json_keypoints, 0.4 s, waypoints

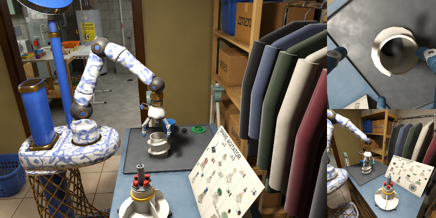R 441 -64 167, -6 4 -100, 89 46 -3, 123, tips 0 -69 147, 60 35 147, -60 35 147. Base. Camera 457 -1264 803, 2 92 -39, 100 -4 -4
{"arm": {"points": [447.7, -69.4, 286.6, 377.3, -97.2, 169.2, 503.8, -30.8, 164.7], "thumb": [0.0, -69.5, 146.5], "index": [60.2, 34.7, 146.6], "middle": [-60.2, 34.7, 146.7]}, "base": [0.0, 0.0, 0.000]}

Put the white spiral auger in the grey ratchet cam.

{"arm": {"points": [458.2, -39.3, 276.4, 390.7, -70.2, 158.1, 508.9, 9.4, 155.8], "thumb": [0.0, -69.7, 146.5], "index": [60.5, 34.8, 146.6], "middle": [-60.5, 34.8, 146.6]}, "base": [-0.1, -0.1, 0.000]}
